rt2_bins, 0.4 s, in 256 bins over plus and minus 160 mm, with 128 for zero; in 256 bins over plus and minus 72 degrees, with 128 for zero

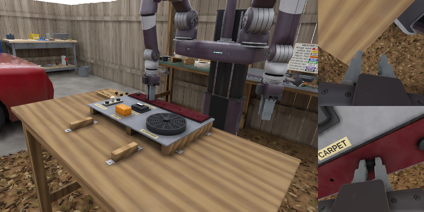R 303 -205 72, 0 0 -100, -26 -97 0, 18. L 247 345 132, 0 0 -100, -85 -53 0, 35. Base. Camera 1048 528 413, -70 -63 -35, -68 73 5

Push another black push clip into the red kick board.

0 128 128 128 128 128 128 157 128 128 128 128 128 128 161 128 128 128
